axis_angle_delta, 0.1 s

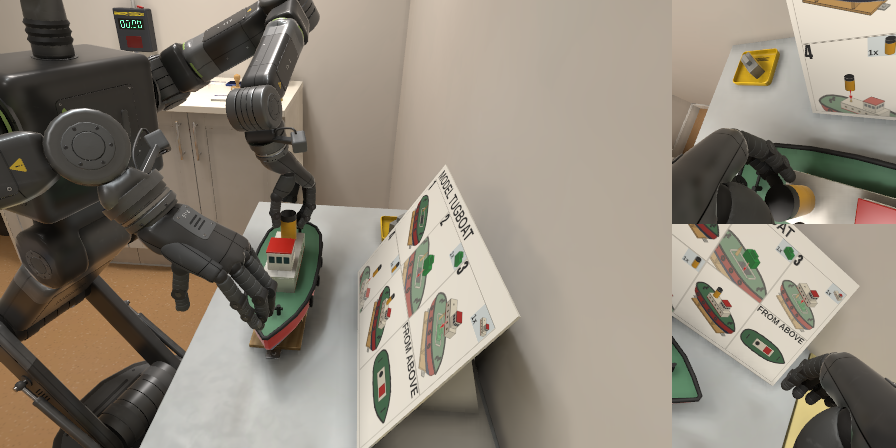R 473 -218 213, 0 0 -100, 95 32 0, 82, tips 15 -2 124, 21 95 125, 4 95 125, -12 96 122, -28 96 106. L 405 85 160, -11 -24 -96, -42 -87 27, 36, tips 15 -21 124, 24 -73 126, 7 -73 126, -10 -40 66, -22 -39 60. Base. Camera 734 -539 552, -30 82 -49, 93 37 3

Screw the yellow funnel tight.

right position: 0.0 0.0 0.0; gripper: 8.2; thumb: 0.0 0.0 0.0; index: 0.0 0.0 0.0; middle: 0.0 0.0 0.0; ring: 0.0 0.0 0.0; little: 0.0 0.0 0.0
left position: 0.0 0.0 0.0; rotation: 0.02 0.02 1.00 17.3; gripper: 3.7; thumb: 0.0 0.0 0.0; index: 0.0 -0.1 0.0; middle: 0.0 0.0 0.0; ring: 0.0 0.0 -0.1; little: 0.0 0.0 0.0
base: 0.0 0.0 0.0
